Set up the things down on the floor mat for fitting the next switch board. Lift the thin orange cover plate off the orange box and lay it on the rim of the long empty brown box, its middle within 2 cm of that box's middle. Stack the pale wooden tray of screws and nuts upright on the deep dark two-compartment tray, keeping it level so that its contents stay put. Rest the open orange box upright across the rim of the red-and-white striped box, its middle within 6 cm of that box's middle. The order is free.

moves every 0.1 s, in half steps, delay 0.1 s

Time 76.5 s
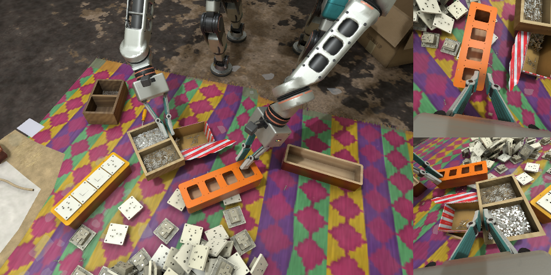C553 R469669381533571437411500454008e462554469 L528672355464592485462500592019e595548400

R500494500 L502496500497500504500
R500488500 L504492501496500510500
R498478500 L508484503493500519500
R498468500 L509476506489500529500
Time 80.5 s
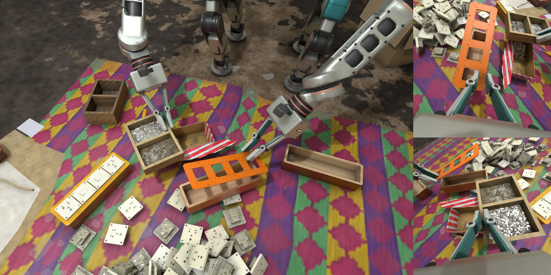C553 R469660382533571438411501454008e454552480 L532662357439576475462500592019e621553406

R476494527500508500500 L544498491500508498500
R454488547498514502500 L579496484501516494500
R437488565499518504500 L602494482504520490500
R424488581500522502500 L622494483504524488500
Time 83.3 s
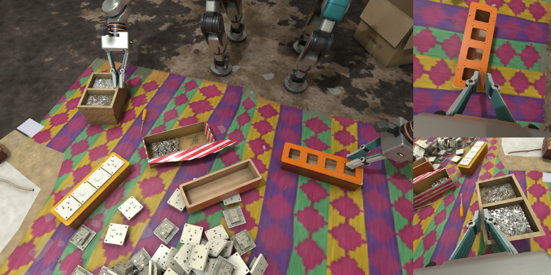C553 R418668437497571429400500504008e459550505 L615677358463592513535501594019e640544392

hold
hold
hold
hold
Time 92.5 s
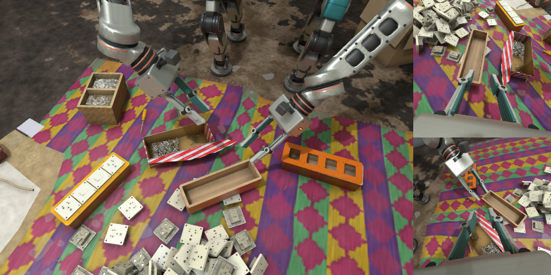C553 R496631368565574483476499403034e442544453 L534662358439575474461500592046e623552406

hold
hold
hold
hold
hold
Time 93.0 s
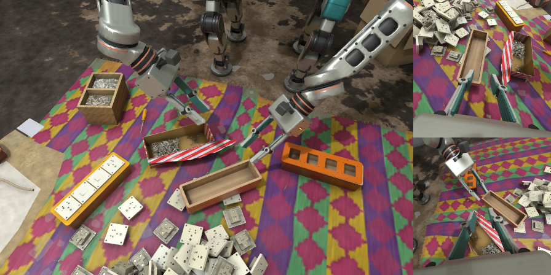C553 R496631368565574483476499403034e442544453 L534662358439575474461500592046e623552406

hold
hold
hold
hold
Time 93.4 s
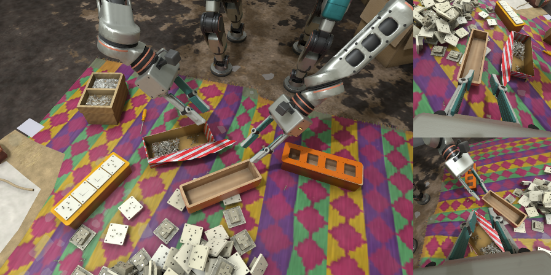C553 R496631368565574483476499403034e442544453 L534662358439575474461500592046e623552406

hold
hold
hold
hold
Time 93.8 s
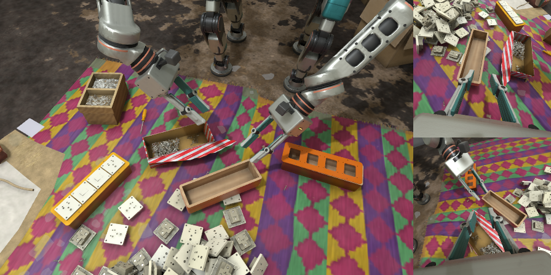C553 R496631368565574483476499403034e442544453 L534662358439575474461500592046e623552406

hold
hold
hold
hold
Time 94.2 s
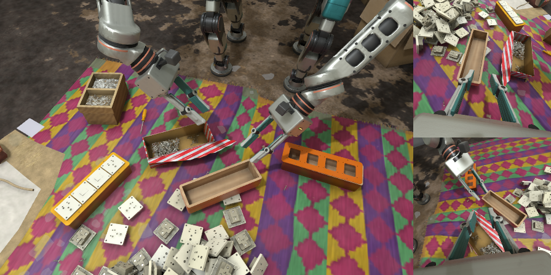C553 R496631368565574483476499403034e442544453 L534662358439575474461500592046e623552406

hold
hold
hold
hold
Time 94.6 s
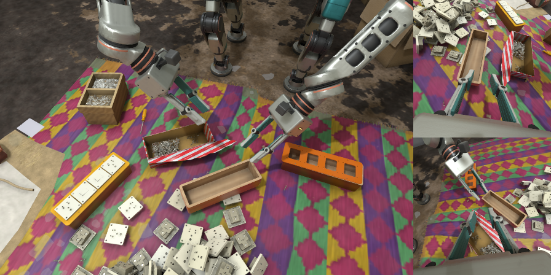C553 R496631368565574483476499403034e442544453 L534662358439575474461500592046e623552406

hold
hold
R500500500500500500540 L500502500500500500488
R500500500500500500540 L496514497503500496500
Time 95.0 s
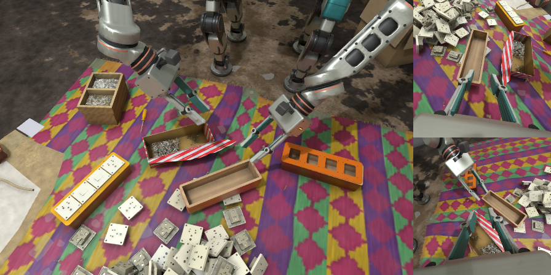C553 R496631368565574483476499403034e442544453 L534662358439575474461500592046e623552406

R500500500500500500540 L491528494503500492500
R500500500500500500540 L483544493506500485500
R500500500500500500525 L481554493509500479500
L483548493510500477500
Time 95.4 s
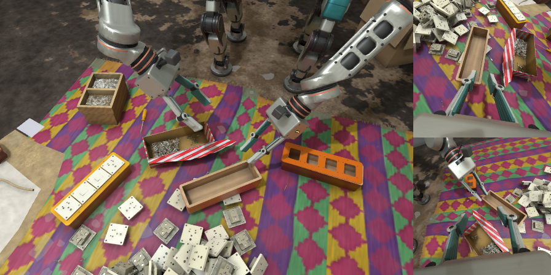C553 R496631368565574483476499403090e442544453 L532666358441577475461500592034e618552403

L487536492507500479500
L493524495507500483500
L494516497506500487500
hold
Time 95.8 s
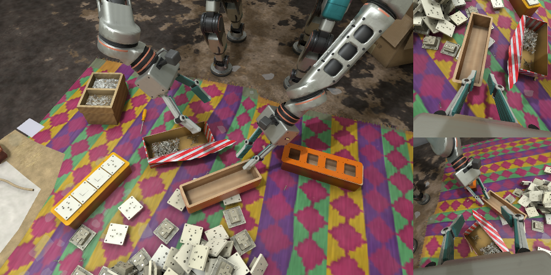C553 R496631368565574483476499403100e442544453 L530673357451584479461500592034e602549400

L498504498
hold
L498502500
hold
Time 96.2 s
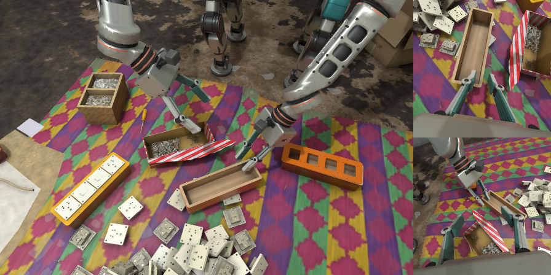C553 R496631368565574483476499403100e442544453 L530674357453586481461500592034e598548399

hold
hold
hold
hold
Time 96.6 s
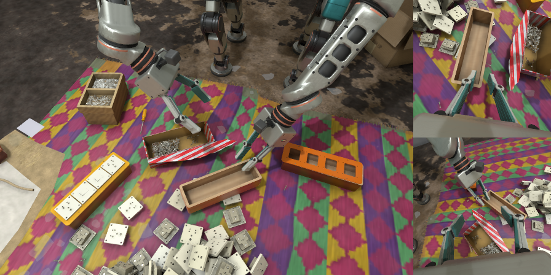C553 R496631368565574483476499403100e442544453 L529674357454586481461500592034e597548399

L500500500500500500466
hold
hold
hold
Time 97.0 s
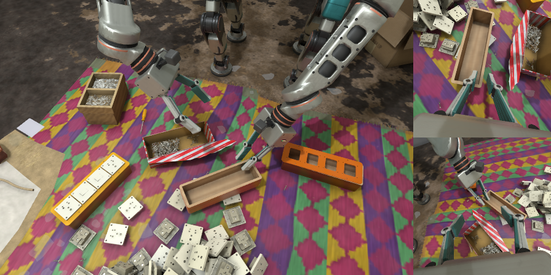C553 R496631368565574483476499403100e442544453 L529674357454586481461500592028e597548399

hold
hold
hold
L502496500498500502500
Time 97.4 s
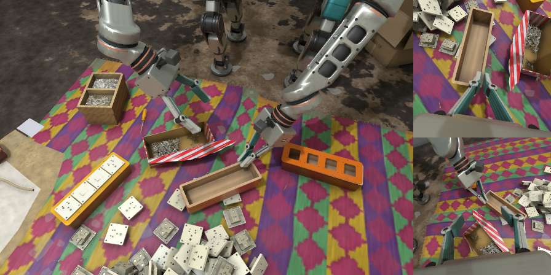C553 R496631368565574483476499403100e442544453 L529674357454586481461500592007e597548399

L504492501497500506500
L506484501494500513500
L508478503493500517500
L511468506491500521500
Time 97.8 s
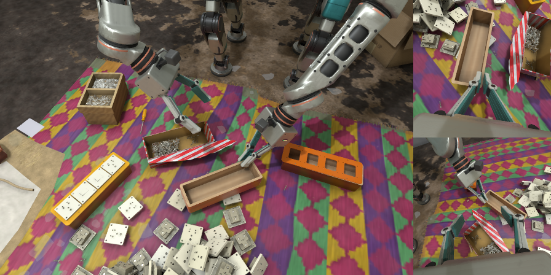C553 R496631368565574483476499403100e442544453 L530673357452585480461500592006e601549400

L513458506490500523500
L513458506491500521500
L511462506493500519500
L507474505
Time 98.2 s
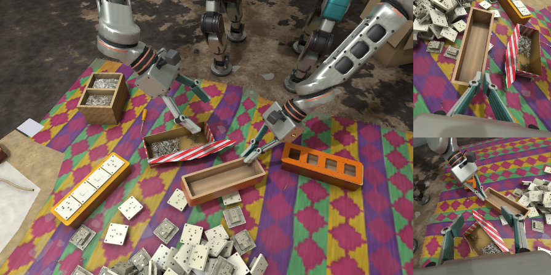C553 R496631368565574483476499403100e442544453 L532668357442578476461500592006e615551402

hold
hold
hold
L500498502498500502500
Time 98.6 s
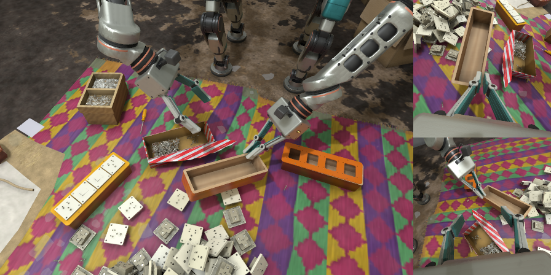C553 R496631368565574483476499403100e442544453 L533665358438575475461499592006e620551401

hold
hold
L500500500
hold
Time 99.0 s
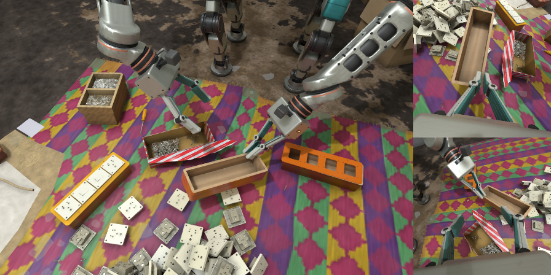C553 R496631368565574483476499403100e442544453 L533665358438574474461500592006e620551401

hold
hold
hold
hold
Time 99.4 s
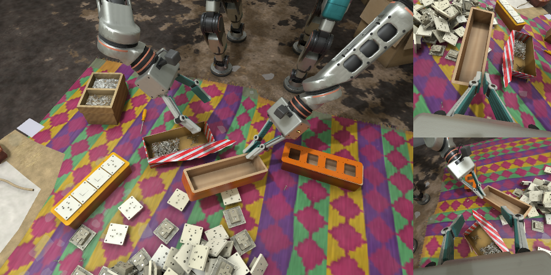C553 R496631368565574483476499403100e442544453 L533665358438574474461500592006e620551400

hold
hold
hold
hold
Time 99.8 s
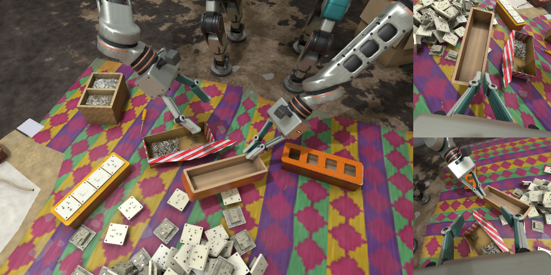C553 R496631368565574483476499403100e442544453 L533665358438574474461500592006e620551400

hold
hold
hold
hold
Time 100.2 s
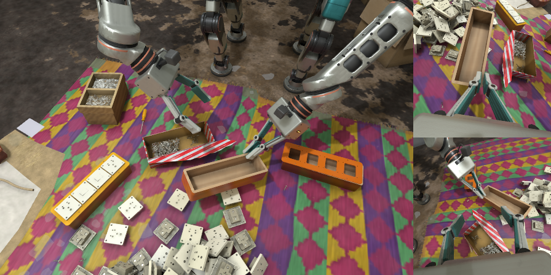C553 R496631368565574483476499403100e442544453 L533665358438574474461500592006e620551400

hold
hold
hold
hold
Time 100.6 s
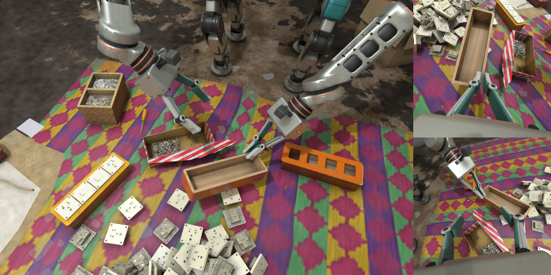C553 R496631368565574483476499403100e442544453 L533665358438574474461500592006e620551400

hold
hold
hold
hold
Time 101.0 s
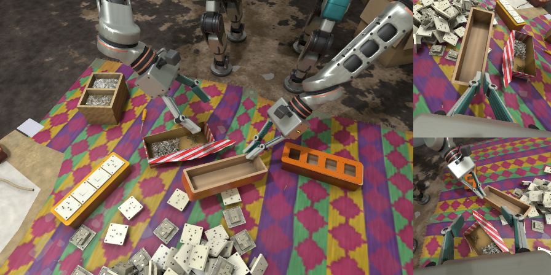C553 R496631368565574483476499403100e442544453 L533665358438574474461500592006e620551400

hold
hold
hold
hold
